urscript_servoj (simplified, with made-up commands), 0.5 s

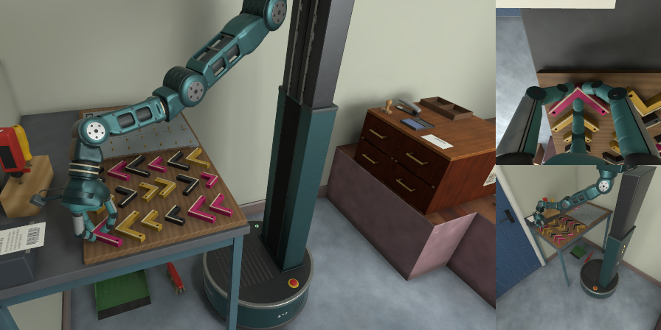R joints -23 55 33 27 -57 135, 628 283 895, 0 0 -100, -50 -87 1, 16, tips 0 -16 151, 14 8 152, -14 8 152. Torso joints 705. Base. Camera 559 945 1487, -37 -75 -55, -91 40 6
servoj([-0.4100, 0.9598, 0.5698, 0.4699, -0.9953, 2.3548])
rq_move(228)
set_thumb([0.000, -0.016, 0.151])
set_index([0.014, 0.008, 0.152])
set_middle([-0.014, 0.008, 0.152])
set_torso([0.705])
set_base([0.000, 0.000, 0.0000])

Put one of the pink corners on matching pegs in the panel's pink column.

servoj([-0.4057, 0.9187, 0.7714, 0.4339, -1.1411, 2.4298])
rq_move(254)
set_thumb([0.000, -0.005, 0.146])
set_index([-0.003, -0.001, 0.142])
set_middle([0.004, -0.002, 0.141])
set_base([0.000, 0.000, -0.0001])
